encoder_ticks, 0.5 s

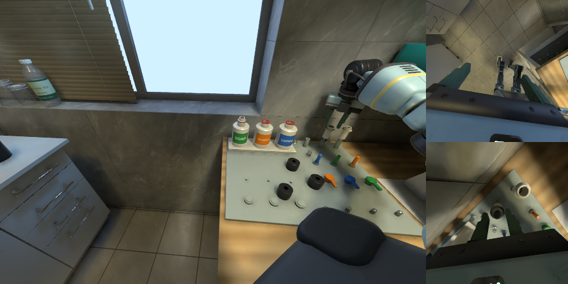R joints 136 83 -91 54 -100 97 -142, 401 -772 139, 4 -10 -99, -93 -38 0, 36. L joints 16 136 53 112 141 -95 53, 362 236 351, 0 0 -100, 0 -100 0, 110. Torso joints 337. Base. Head -33 36. Camera 210 -48 453, 68 -44 -59, -54 -84 0
3597,2990,1015,2665,906,3154,432,36,2227,3592,2654,3324,3655,969,2651,110,337,0,0,2048,1674,2463

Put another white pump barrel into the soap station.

3581,2996,1011,2673,917,3136,437,31,2227,3592,2654,3324,3655,969,2651,110,337,0,0,2048,1674,2463
